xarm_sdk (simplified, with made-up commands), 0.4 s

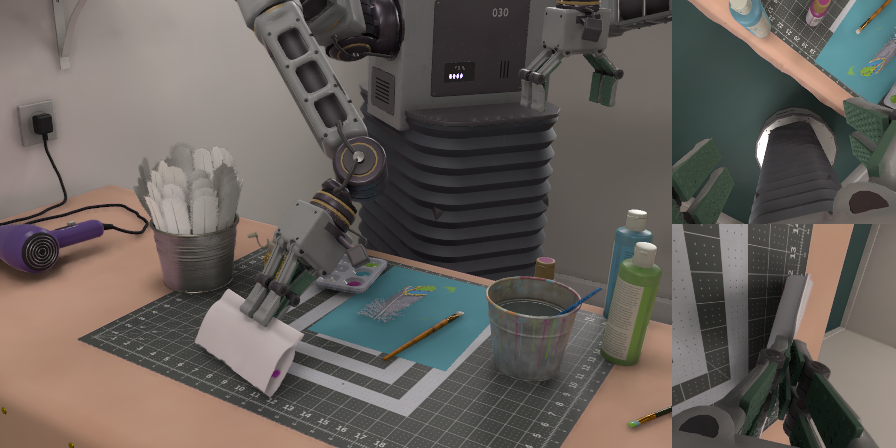R 632 -582 71, 27 -68 -68, 26 -63 73, 3. L 504 -61 279, 0 0 -100, 0 -100 0, 112. Camera 1531 -788 534, -89 30 -35, 32 95 0
right.set_servo_cartesian([631.6, -582.0, 70.8, 133.2, 0.6, 22.0])
right.set_gripper_position(21)
left.set_servo_cartesian([504.3, -60.8, 279.0, -179.9, 0.1, 0.0])
left.set_gripper_position(850)

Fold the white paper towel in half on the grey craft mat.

right.set_servo_cartesian([616.1, -546.2, 40.6, 147.5, 0.7, 22.0])
right.set_gripper_position(34)
left.set_servo_cartesian([504.3, -61.1, 278.9, -179.9, 0.0, 0.0])
